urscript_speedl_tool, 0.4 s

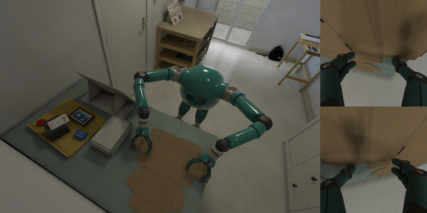R -57 918 428, -3 73 -68, 95 -19 -26, 84, tips 0 -51 146, 12 50 147, -12 50 147. L 275 917 287, -53 74 -41, 76 20 -62, 85, tips 0 51 146, 12 -50 147, -12 -50 147. Base. Camera 1794, 5 75 66, 100 -7 0

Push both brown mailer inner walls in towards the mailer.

speedl(in_tool([0.120, 0.029, -0.092, 0.00, 0.26, 0.00]), a=5) # right
rq_move(83) # right
set_thumb([0.000, 0.000, 0.000]) # right
set_index([0.000, 0.000, 0.000]) # right
set_middle([0.000, 0.000, 0.000]) # right
speedl(in_tool([0.109, -0.031, -0.081, 0.00, 0.26, 0.00]), a=5) # left
rq_move(82) # left
set_thumb([0.000, 0.000, 0.000]) # left
set_index([0.000, 0.000, 0.000]) # left
set_middle([0.000, 0.000, 0.000]) # left
set_base([0.000, 0.000, 0.000])
